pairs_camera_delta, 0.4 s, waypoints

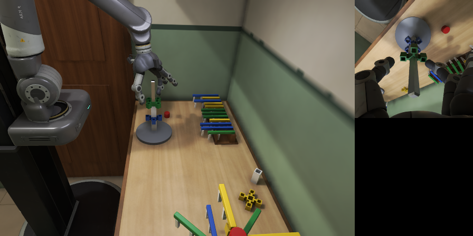R -106 -102 918, 11 86 50, 63 -45 63, 73, tips 0 -59 177, 30 118 162, 0 37 177, -30 118 163. Base. Camera 675, 4 -81 -58

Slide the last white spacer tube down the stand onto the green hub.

position x=-1 y=-7 z=-4 rotation rx=-0.1 ry=-0.1 rz=+0.2 grip=+13 thumb thumb_x=+0 thumb_y=+3 thumb_z=-1 index index_x=+0 index_y=+6 index_z=-5 middle middle_x=+0 middle_y=+16 middle_z=+1 ring ring_x=+0 ring_y=+7 ring_z=-6
